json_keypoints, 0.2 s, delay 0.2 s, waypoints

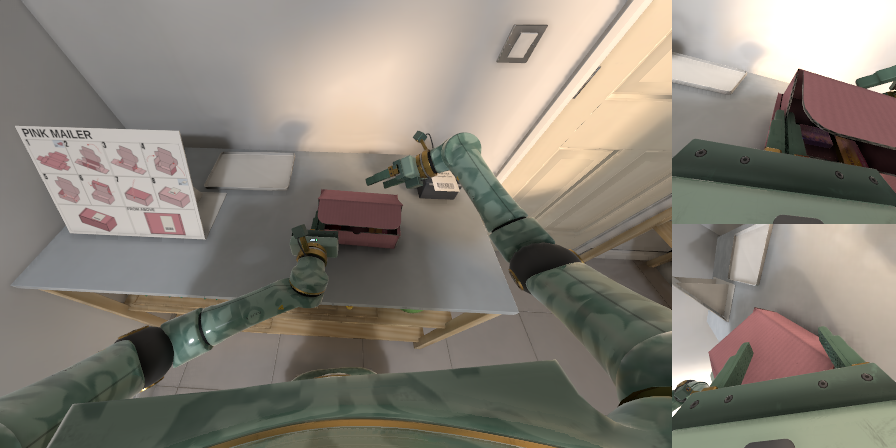R 606 -167 900, 24 73 -64, 44 -67 -60, 92. L 517 9 875, 98 -16 -15, -15 -99 4, 2. Base. Camera 142 -5 1357, 58 -4 -81, -8 -100 0
{"right": {"points": [576.7, -254.7, 976.5, 581.2, -129.5, 933.7, 630.6, -204.2, 866.6]}, "left": {"points": [399.7, 27.7, 892.6, 515.3, -1.8, 875.2, 518.6, 19.7, 874.4]}, "base": [0.0, 0.0, 0.000]}

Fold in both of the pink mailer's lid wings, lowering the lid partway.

{"right": {"points": [570.3, -249.1, 957.8, 575.5, -124.3, 914.0, 623.6, -199.9, 847.0]}, "left": {"points": [399.8, 27.3, 891.9, 515.4, -1.2, 873.5, 518.4, 18.8, 872.6]}, "base": [-0.2, -0.1, 0.000]}
